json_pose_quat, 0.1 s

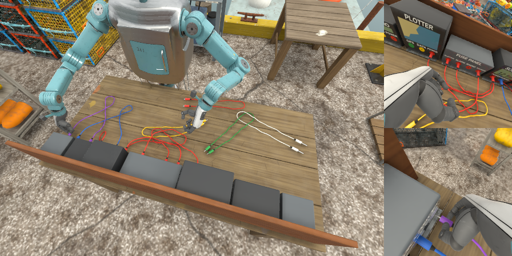R 604 -323 858, 29 54 -79, 0 -83 -56, 2, tips 19 34 106, 19 57 107, 7 45 62. L 455 281 982, -1 -82 -57, -74 -38 56, 14, tips 17 -26 107, 17 -67 108, 7 -43 74. Base. Camera 868 460 1672, -49 -16 -86, -26 96 -3
{"right": {"position": [0.604, -0.323, 0.858], "rotation": [0.291, -0.945, 0.045, -0.142], "gripper": 0.002, "thumb": [0.019, 0.034, 0.106], "index": [0.019, 0.057, 0.107], "middle": [0.007, 0.045, 0.062]}, "left": {"position": [0.455, 0.281, 0.982], "rotation": [0.428, 0.809, -0.358, 0.185], "gripper": 0.014, "thumb": [0.017, -0.026, 0.107], "index": [0.017, -0.067, 0.108], "middle": [0.007, -0.043, 0.074]}, "base": [0.000, 0.000, 0.000]}

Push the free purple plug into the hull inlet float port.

{"right": {"position": [0.606, -0.323, 0.857], "rotation": [0.291, -0.945, 0.046, -0.142], "gripper": 0.000, "thumb": [0.020, 0.044, 0.102], "index": [0.021, 0.047, 0.101], "middle": [0.007, 0.046, 0.061]}}
